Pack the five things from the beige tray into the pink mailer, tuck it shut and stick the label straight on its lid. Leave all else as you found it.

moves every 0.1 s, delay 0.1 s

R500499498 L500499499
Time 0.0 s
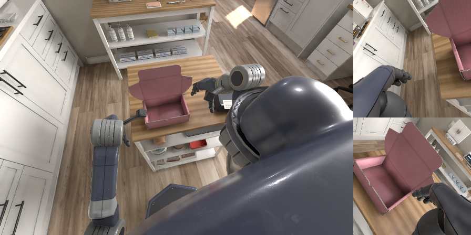C558 R527621345500600500441500581096t515488623i521606624m504606625r487607622l472604602e555629280 L444633314500600500559500419096t515512623i521394624m504394625r487393622l472396602e449630232 E463558

hold
Li501500500r500511501l500502501
Li502500500m501500500r500542494l502524507
Li502500500m502500500r502563467l506554496
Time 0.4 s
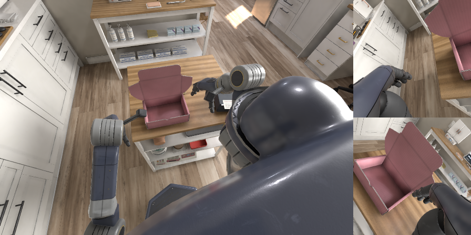C558 R527620345500600500441500581096t515488623i521606624m504606625r487607622l472604602e555629280 L444633314500600500559500419096t515512623i522395624m504394625r487412622l472404606e449630232 E463558

Lr503549448l507560467
Ll505536455
Ll501509467
Lr500500496l500499486
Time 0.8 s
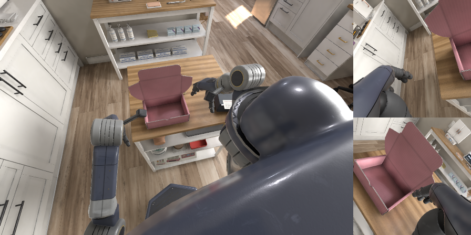C558 R527620345500600500441500581096t515488623i521606624m504606625r487607622l472604602e555629280 L444633314500600500559500419096t515512623i523394624m506394625r490461572l479463569e449630232 E463558

Lr500500498l500499496
Lr500499496l500499497
Ri501500500r500489501l500498501 L500500498
Ri502500500m501500500r500458494l502476507 Lr500500498
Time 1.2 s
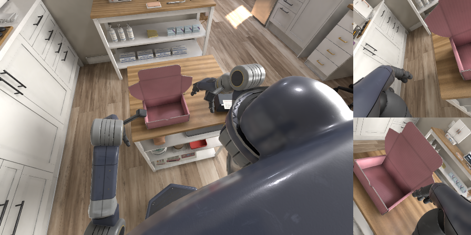C558 R527621345500600500441500581096t515488623i521606624m504606625r487604622l472604603e555629280 L444633314500600500559500419096t515512623i523394624m506394625r490460567l478461560e449630232 E463558

Rm502500500r502437467l506446496 Lr500500499
Rm502500500r503452448l507440467
Ri501500500l505464455
Rl501491467
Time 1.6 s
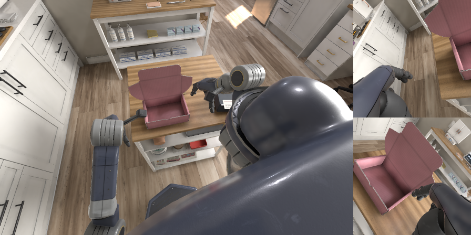C558 R527620345500600500441500581096t515488623i523605624m506606625r490540574l479537575e555629280 L444633314500600500559500419096t515512623i523394624m506394625r490460566l478461560e449630232 E463558

Rl500501486
Rr500500498l500501496 Lt500499500i500502500m500501500
Rr500500496l500501497 L494499497500501500500t500491501i500512501m500509500
L487500495500502500500t500488501i500515501m500512500
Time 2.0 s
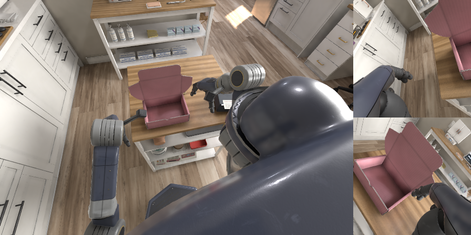C558 R527620345500600500441500581096t515488623i524605624m506606625r490540569l479539561e555629280 L444633314500600500559500419096t515511623i523397625m506395625r490460566l478461560e449630232 E463558

L475500491500504500500t500486501i501513500m500512500
L462501487500506500500t500489500i501512500m500512500
L453501485501508500500t500490500i500505500m500512500
L450501484501509500500t500495500i500505500m500505500
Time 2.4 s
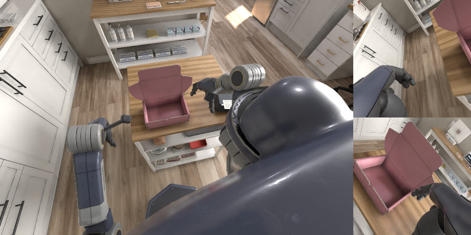C558 R527621345500600500441500581096t515488623i524605624m506606625r490540567l478539560e555629280 L430633310500600500553500415066t515494624i524415625m506412625r490460566l478461560e448631228 E463558

L449501484500508500500t500495500m500504500
L448501483500508500500t500492500i500505500m500503500r500500499l501500499
L447500483500509500500t500498500i500501500r500499500l501500500
L446501483500509500500t500493500i499503500m500504500r500500499l500500499
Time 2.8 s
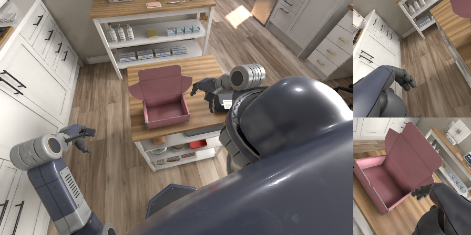C558 R527620345500600500441500581096t515488623i524605624m506606625r490540567l478539560e556629280 L408634304500600500542500409053t515486624i524420625m506418625r490460566l479461559e445631226 E463558

L447501484500509500500t500502500i500498500m501500500r500500501l500500501
L449501484500509500500
L451501484500508501500
L453501484501508501500m500499500
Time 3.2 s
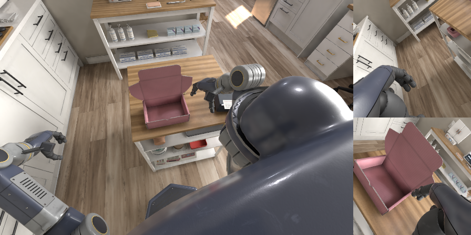C558 R527620345500600500441500581096t515488623i524605624m506606625r490540567l478539560e556629280 L382635296500600500528500404054t515487624i524418625m507418625r490460567l479461560e435628232 E463558

L461500487501507500500
L473500491500505500500
L485499495
L495499497
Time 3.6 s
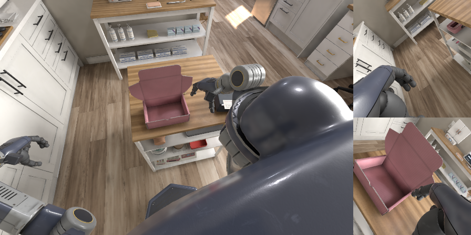C558 R527620345500600500441500581096t515488623i524605624m506606625r490540567l478539560e556629280 L370635293501600500520500402055t515488624i524418625m507418625r490460567l479461560e428625235 E463558

hold
hold
hold
hold
hold
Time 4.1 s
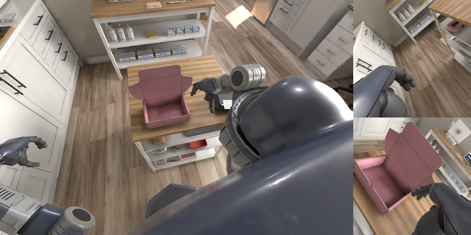C558 R527620345500600500441500581096t515488623i524605624m506606625r490540567l478539560e556629280 L369635292500600500520500402055t515488624i524418625m507418625r490460567l479461560e427625236 E463558

B501503496
B502507491
B504511485
B505516479
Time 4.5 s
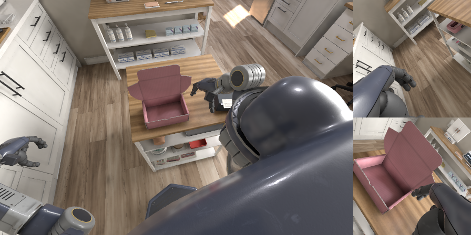C558 R527621345500600500441500581096t515488623i524605624m506606625r490540567l478539560e555629280 L369635292500600500520500402055t515488624i524418625m507418625r490460567l479461560e427625235 E463558

B507521472
B509525466
B510529461
B511532456
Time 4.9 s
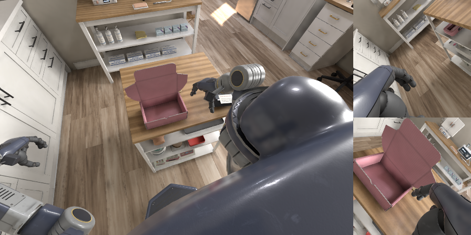C558 R527620345500600500441500581096t515488623i524605624m506606625r490540567l478539560e555629280 L369635292500600500520500402055t515488624i524418625m507418625r490460567l479461560e427625236 E463558

B513536450
B515540445
B517544441
B518546437
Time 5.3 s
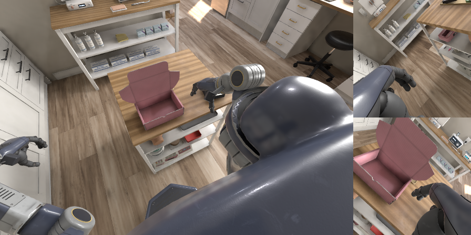C558 R527621345500600500441500581096t515488623i524605624m506606625r490540567l478539560e556629283 L369635293500600500520500402055t515488624i524418625m507418625r490460567l479461560e429625235 E463558

B519549433
B520552429
B521554425
B522555423
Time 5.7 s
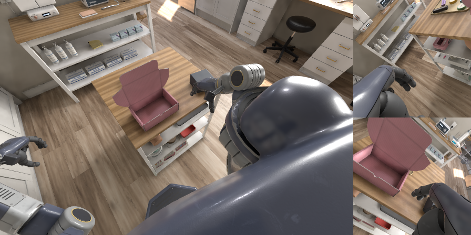C558 R527620345500600500441500581096t515488623i524605624m506606625r490540567l478539560e557629283 L369635293500600500520500402055t515488624i524418625m507418625r490460567l479461560e430625235 E463558

B522557421
R500500500 B523559418
B524561417
B525561416
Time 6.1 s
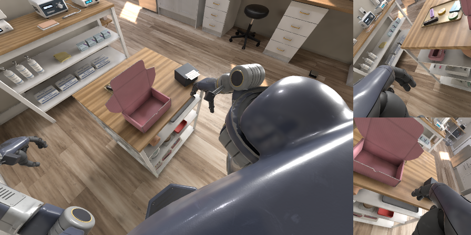C558 R527620345500600500441500581096t515488623i524605624m506606625r490540567l478539560e555629281 L369635293500600500520500402055t515488624i524418625m507418625r490460567l479461560e427625236 E463558

B525561415
R500500500 B525561415
B524561416
B524561416
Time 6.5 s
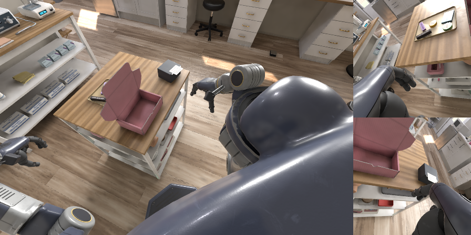C558 R527620345500600500441500581096t515488623i524605624m506606625r490540567l478539560e556629281 L369635293500600500520500402055t515488624i524418625m507418625r490460567l479461560e427625236 E463558

B524560417
B523559419
B522557421
B522555423
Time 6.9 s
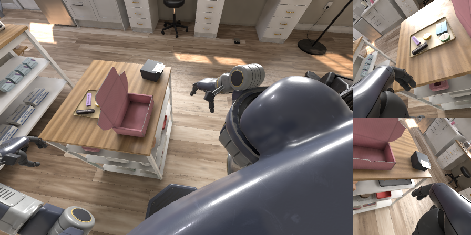C558 R527620345500600500441500581096t515488623i524605624m506606625r490540567l478539560e556629281 L369635293500600500520500402055t515488624i524418625m507418625r490460567l479461560e427625236 E463558

B521553426
B520551430
B519549434
B517546437
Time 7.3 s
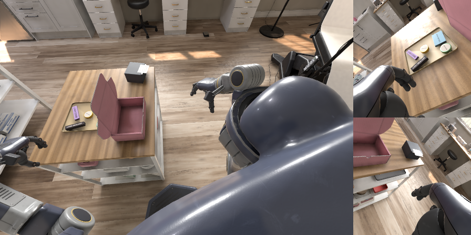C558 R527620345500600500441500581096t515488623i524605624m506606625r490540567l478539560e557629283 L369635293500600500520500402055t515488624i524418625m507418625r490460567l479461560e430625235 E463558

B516542441
B514539446
B513536452
B511532457
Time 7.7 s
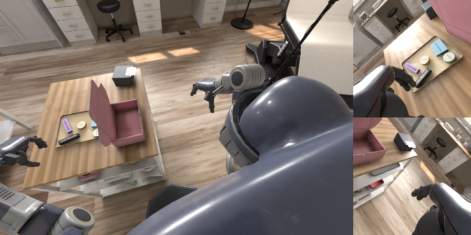C558 R527620345500600500441500581096t515488623i524605624m506606625r490540567l478539560e556629281 L370635293500600500520500402055t515488624i524418625m507418625r490460567l479461560e428625236 E463558

B510528462
B508524468
B507519474
B505515480
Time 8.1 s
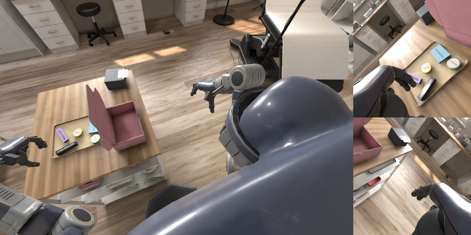C558 R528620345500600500441500581096t515488623i524605624m506606625r490540567l478539560e556629281 L370635293500600500520500402055t515488624i524418625m507418625r490460567l479461560e428625236 E463558

B503510486
B502506492
hold
hold
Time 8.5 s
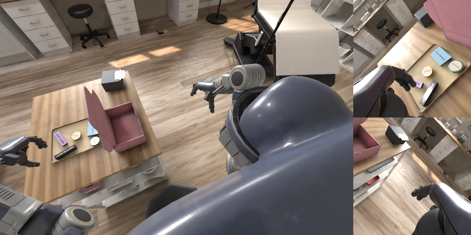C558 R527620345500600500441500581096t515488623i524605624m506606625r490540567l478539560e556629281 L370635292500600500520500402055t515488624i524418625m507418625r490460567l479461560e428625236 E463558

hold
hold
hold
E501500
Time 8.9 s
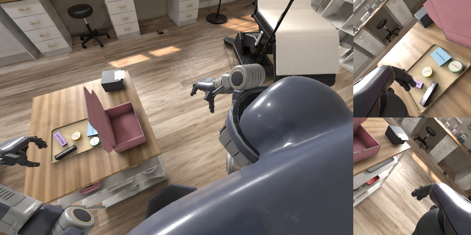C558 R527621345500600500441500581096t515488623i524605624m506606625r490540567l478539560e556629280 L369635292500600500520500402055t515488624i524418625m507418625r490460567l479461560e427625236 E463558

E514497
E541492
E575485
E604480
